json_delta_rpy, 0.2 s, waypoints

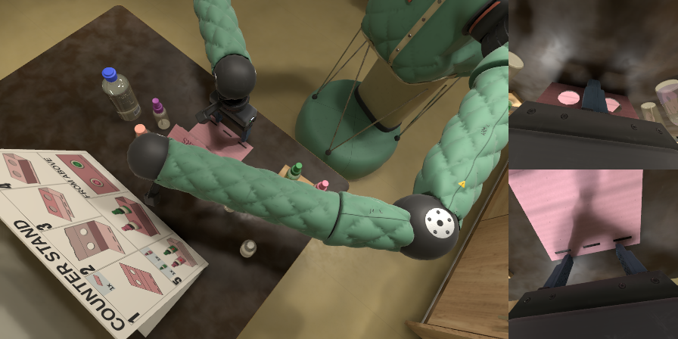R 733 54 14, 1 1 -100, 40 -92 0, 80. L 877 116 20, -31 -14 -94, 39 -92 0, 0. Camera 922 398 731, -24 -27 -93, -88 46 9

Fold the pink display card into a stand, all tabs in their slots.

{"right": {"position": {"x": -0.3, "y": -0.1, "z": -12.5}, "rotation": {"roll": 0.0, "pitch": 0.5, "yaw": 0.0}, "grip": 0.73}, "left": {"position": {"x": 0.6, "y": 0.0, "z": -0.4}}}
